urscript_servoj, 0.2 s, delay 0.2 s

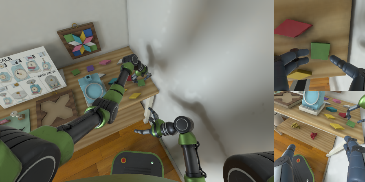R joints -9 -28 130 55 -98 28, 336 -19 908, 51 60 -62, 83 -53 17, 126, tips 0 -75 146, 12 74 147, -12 74 147. L joints -14 33 60 35 -73 116, 665 17 831, 0 0 -100, 29 -96 0, 48, tips 0 33 130, 12 -32 131, -12 -32 131. Torso joints 630. Base. Camera 101 4 1621, 51 4 -86, 7 -100 0
servoj([-0.1543, -0.4877, 2.2703, 0.9637, -1.7065, 0.4944]) # right
rq_move(0) # right
set_thumb([0.000, -0.075, 0.146]) # right
set_index([0.012, 0.074, 0.147]) # right
set_middle([-0.012, 0.074, 0.147]) # right
servoj([-0.2379, 0.5754, 1.0391, 0.6157, -1.2732, 2.0227]) # left
rq_move(158) # left
set_thumb([0.000, 0.033, 0.130]) # left
set_index([0.012, -0.032, 0.131]) # left
set_middle([-0.012, -0.032, 0.131]) # left
set_torso([0.630])
set_base([0.000, 0.000, 0.0000])

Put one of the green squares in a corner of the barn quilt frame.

servoj([-0.2382, 0.5816, 0.9543, 0.6287, -1.2047, 1.9809]) # left
rq_move(157) # left
set_thumb([0.000, 0.034, 0.130]) # left
set_base([0.000, 0.000, -0.0007])
